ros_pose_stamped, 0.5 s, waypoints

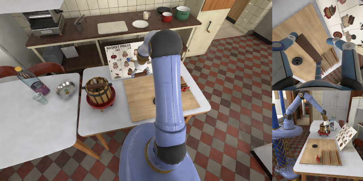R 626 -31 201, 34 0 -94, 47 -86 17, 95, tips 0 -66 146, 31 18 145, -54 35 146. Base. Head -13 54. Camera 11 135 833, 57 -13 -81, -22 -97 0
pose: {position: {x: 0.6257, y: -0.0313, z: 0.2007}, orientation: {x: 0.951, y: 0.258, z: 0.165, w: 0.046}}
gripper: {position: 0.0953}
thumb: {thumb_x: 0.0000, thumb_y: -0.0663, thumb_z: 0.1460}
index: {index_x: 0.0309, index_y: 0.0181, index_z: 0.1451}
middle: {middle_x: -0.0542, middle_y: 0.0355, middle_z: 0.1461}
base: {forward: 0.0000, left: 0.0000, turn_left: 0.000}
head: {pan: -0.225, tilt: 0.948}

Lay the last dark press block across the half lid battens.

pose: {position: {x: 0.6322, y: 0.1562, z: 0.2464}, orientation: {x: 0.956, y: 0.242, z: 0.162, w: 0.046}}
gripper: {position: 0.0801}
thumb: {thumb_x: 0.0010, thumb_y: -0.0493, thumb_z: 0.1470}
index: {index_x: 0.0307, index_y: 0.0181, index_z: 0.1452}
middle: {middle_x: -0.0380, middle_y: 0.0111, middle_z: 0.1453}
